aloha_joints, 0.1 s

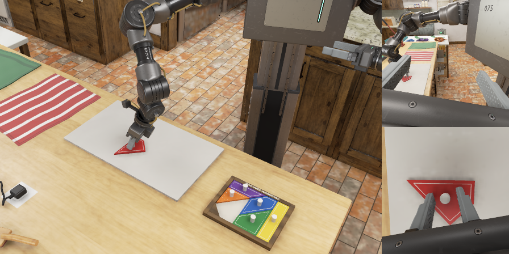R joints 84 46 -124 83 -69 -14 53, 474 -514 35, -8 -37 -93, -98 21 0, 36. L joints 48 39 -25 122 -61 44 -123, 367 99 435, -41 -91 -7, -88 41 -25, 110. Torso joints 927. Camera 1509 -152 1006, -76 -11 -64, -17 98 3
[0.833, 0.686, -0.434, 2.134, -1.057, 0.765, -2.141, 1.00, 1.459, 0.796, -2.166, 1.452, -1.198, -0.239, 0.930, 0.33, 0.927]

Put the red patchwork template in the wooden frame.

[0.833, 0.687, -0.434, 2.134, -1.057, 0.765, -2.141, 1.00, 1.461, 0.796, -2.165, 1.452, -1.201, -0.238, 0.930, 0.00, 0.927]
